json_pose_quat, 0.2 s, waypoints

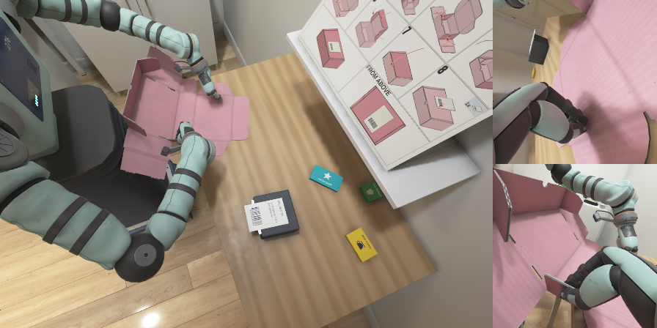R 353 -91 796, -43 28 -86, 37 92 11, 0, tips 13 28 104, 18 38 104, 3 44 102. L 533 58 757, 37 0 -93, 0 100 0, 0, tips 11 -33 103, 19 -40 105, 3 -41 105. Base. Camera 418 -537 1506, 15 36 -92, 93 -36 1
{"right": {"position": [0.353, -0.091, 0.796], "rotation": [0.245, -0.166, -0.950, -0.102], "gripper": 0.000, "thumb": [0.013, 0.028, 0.104], "index": [0.018, 0.038, 0.104], "middle": [0.003, 0.044, 0.102]}, "left": {"position": [0.533, 0.058, 0.757], "rotation": [0.188, 0.000, 0.982, 0.000], "gripper": 0.000, "thumb": [0.011, -0.033, 0.103], "index": [0.019, -0.040, 0.105], "middle": [0.003, -0.041, 0.105]}, "base": [0.000, 0.000, 0.000]}

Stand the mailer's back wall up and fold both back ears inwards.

{"right": {"position": [0.365, -0.105, 0.798], "rotation": [0.250, -0.127, -0.955, -0.099], "thumb": [0.016, 0.051, 0.094], "index": [0.015, 0.021, 0.095], "middle": [0.003, 0.044, 0.101]}, "left": {"position": [0.533, 0.058, 0.755], "rotation": [0.188, 0.000, 0.982, 0.001], "thumb": [0.011, -0.035, 0.103], "index": [0.019, -0.042, 0.105], "middle": [0.003, -0.040, 0.105]}}
